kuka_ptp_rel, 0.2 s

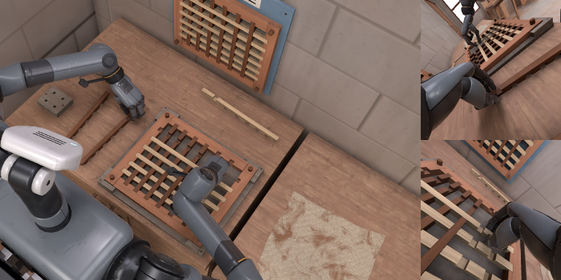R joints 27 52 -66 123 5 -70 78, 489 -88 906, 6 3 -100, 100 8 6, 11, tips 17 33 123, 25 61 124, 6 59 124, -14 43 56. L joints 31 64 -42 94 108 -66 -73, 514 251 894, 0 -6 -100, 2 100 -6, 12, tips 17 -32 124, 25 -61 125, 6 -61 125, -13 -41 66. Torso joints 738. Base. Camera -75 -387 2264, 43 24 -87, 59 -81 7

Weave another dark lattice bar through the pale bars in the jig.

R: PTP_REL {A1 0.06, A2 -0.24, A3 -0.07, A4 -0.32, A5 -0.05, A6 0.08, A7 -0.01}
R: GRIP(12.7)
R: SET_thumb({thumb_x 0.0, thumb_y -2.2, thumb_z 0.6})
R: SET_index({index_x 0.1, index_y 2.1, index_z 0.4})
R: SET_middle({middle_x 0.0, middle_y 1.9, middle_z 0.4})
L: PTP_REL {A1 0.02, A2 -0.03, A3 0.00, A4 -0.06, A5 0.01, A6 -0.03, A7 -0.03}
L: GRIP(0.0)
L: SET_thumb({thumb_x 0.9, thumb_y -11.1, thumb_z -3.7})
L: SET_index({index_x -0.3, index_y 5.0, index_z -1.8})
L: SET_middle({middle_x 0.0, middle_y 5.1, middle_z -1.7})
